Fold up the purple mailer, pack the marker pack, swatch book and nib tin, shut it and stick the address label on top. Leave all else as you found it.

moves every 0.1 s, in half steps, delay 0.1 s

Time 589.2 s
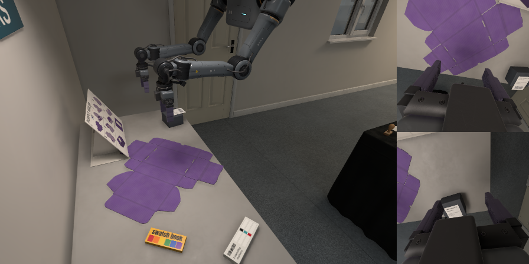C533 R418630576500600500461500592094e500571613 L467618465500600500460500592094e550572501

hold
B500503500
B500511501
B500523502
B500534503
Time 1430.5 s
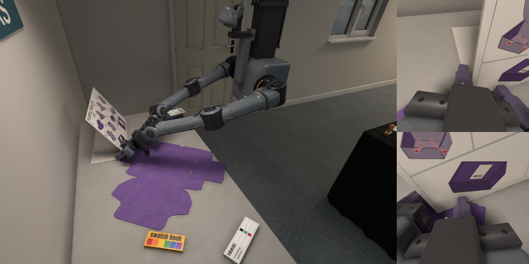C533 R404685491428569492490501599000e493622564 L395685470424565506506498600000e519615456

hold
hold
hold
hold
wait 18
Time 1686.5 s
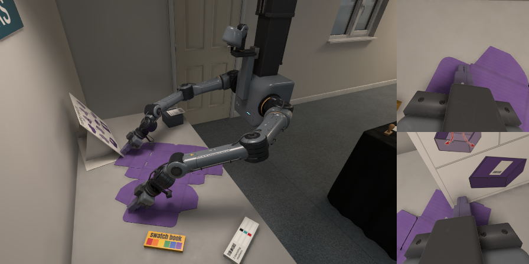C533 R399684480431567471461500592000e483631567 L433686392432573492488500599000e553616405

hold
L509502500
L511486503500500496540
L519466510501500497540
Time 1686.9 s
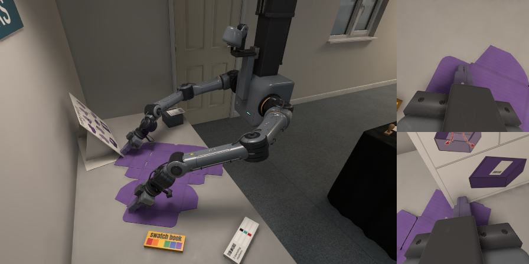C533 R399684480431566471461500592000e483631567 L434686392433574492488500599000e553615405

L532452517499502498540
R501506497 L547466538499510494540e539468479
L559482564499520489540e540472481
L566488578498526488540e544476481
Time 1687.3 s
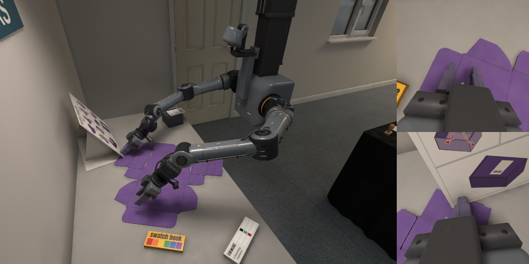C533 R399684479431567471461500592000e484631566 L441678397435575494491501600036e560610401

L569490583500528487540
L571490582500526487540
L571490582500526487529
L569488583499528485500
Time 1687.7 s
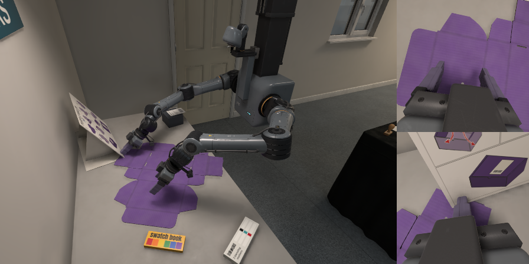C533 R399685479431567471461500592000e484631566 L458675417443582506513502599087e569606398

L566488578499526485500e519478497
L559492568499522489500
L551494557499520489500
L537494544500514491500
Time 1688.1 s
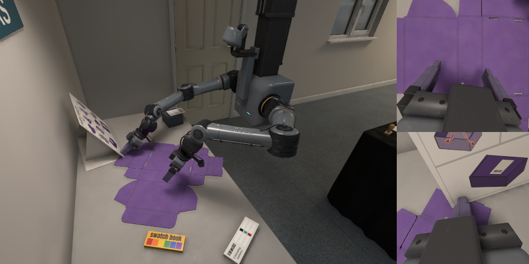C533 R399685479431567471461500592000e484631566 L470673431451586514529501596094e573603397

L522496529500510496500
L512498514501506497500
L505500504
hold
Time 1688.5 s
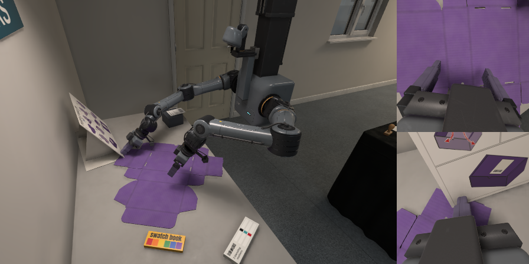C533 R399685479431567471461500592000e484631566 L476672438456588517537500593094e574602396

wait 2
R499504503 B500500501
R498504508 B500499503
R497504511500502500500 B500499505
R494504514500504500500 B500498506
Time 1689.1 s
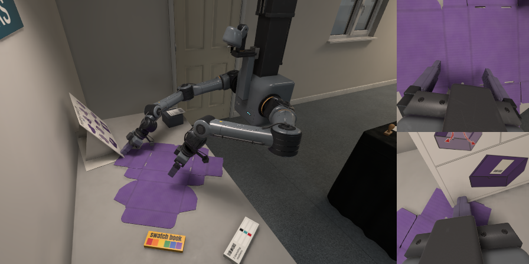C533 R399685479432567471461500592000e483631567 L477672438456588517537500593094e575602397

R493504517502504499500 B499497508
R492504523502504499500 B499497510
R492504527500506500500 B500497511
R491504530499506498500 B500496513
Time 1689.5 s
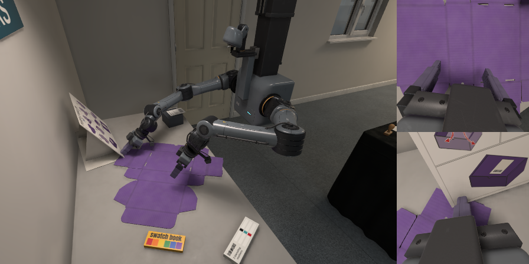C533 R399685479431567471461500592000e482632568 L479672436456588516534500594094e578602397

R488504533501506497500 B499496515
R487504536502506499500e494496519 B499496516
R488504538500508500500e493496522 B499495517
R488504541500508500500 B499494519
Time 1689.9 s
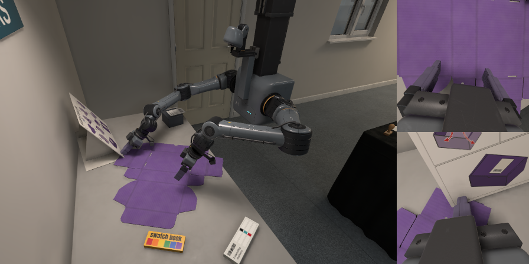C533 R399685479432567471461500592000e479632569 L484672432455588514530500595094e584602399

R485502544502508499500 B500494520
R486502546502508499500 B500494521
R483502545500508500500 B499494522
R483502545500508500500 B499494522
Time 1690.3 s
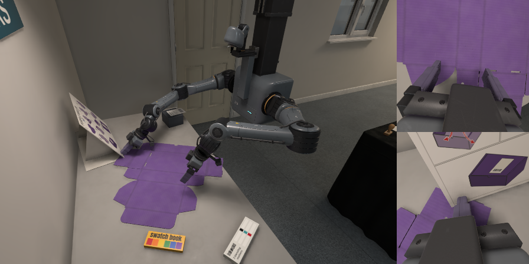C533 R399685479432567471461500592000e474632571 L490672428454588511524500597094e592602401

R485502549500510500500 B499494522
R483502550500510500500 B499493523
R483502550500510500500e492496532 B499493524
R484502551500510500500 B499493524
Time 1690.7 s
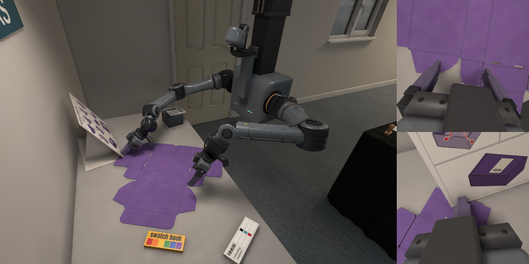C533 R399685479431567471461500592000e469633573 L498672424453588508517500599094e601602404

R483502550502508499500 L500500500 B499494524
R485502549502508499500 B499494523
R486502546500510500500 B499493523
R484502547500510500500 B499493523
